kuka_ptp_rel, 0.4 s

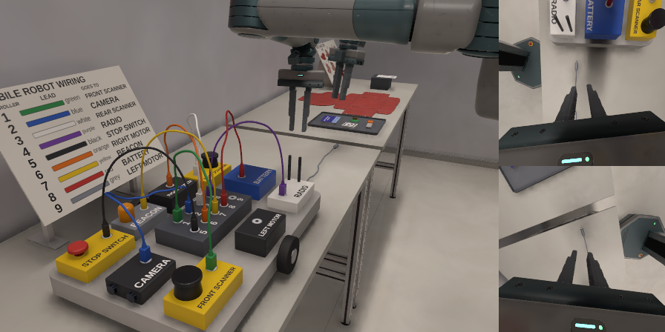R joints 82 33 -83 82 89 -85 -39, 699 -179 206, 1 15 -99, -100 6 0, 25. L joints 93 30 -104 102 92 -85 15, 578 158 183, -8 11 -99, 82 57 0, 25. Torso joints 831. Base. Camera -218 1004 542, 71 -59 -39, -64 -77 0

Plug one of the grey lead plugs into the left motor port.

R: PTP_REL {A1 -1.68, A2 -4.04, A3 -6.08, A4 -2.74, A5 -7.47, A6 -0.34, A7 -9.61}
L: PTP_REL {A1 -6.99, A2 -16.10, A3 -8.95, A4 -18.32, A5 1.39, A6 -12.47, A7 -6.71}
SET_torso({t1 1.2})
